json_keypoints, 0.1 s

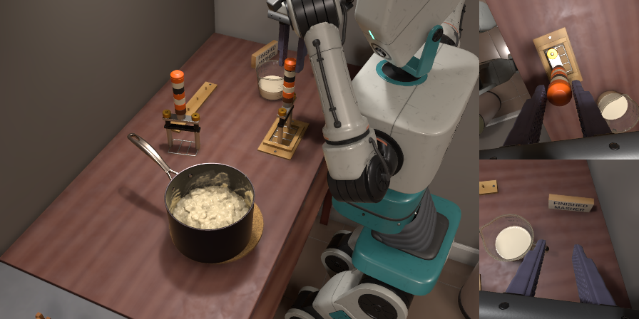R 432 -362 212, 55 -10 -83, -18 -98 0, 40. L 360 -95 253, 1 0 -100, 100 -7 1, 38. Base. Camera -90 881 941, 38 -61 -69, -85 -53 0
{"right": {"points": [365.8, -349.9, 311.3, 436.9, -332.7, 211.6, 426.2, -391.4, 211.7]}, "left": {"points": [359.2, -94.6, 373.4, 389.1, -97.0, 253.6, 330.8, -93.2, 253.2]}, "base": [0.0, 0.0, 0.000]}

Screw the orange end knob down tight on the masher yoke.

{"right": {"points": [366.0, -350.1, 311.4, 437.1, -332.9, 211.7, 426.5, -391.6, 211.9]}, "left": {"points": [359.2, -94.7, 373.5, 370.1, -95.9, 253.6, 349.7, -94.5, 253.5]}}
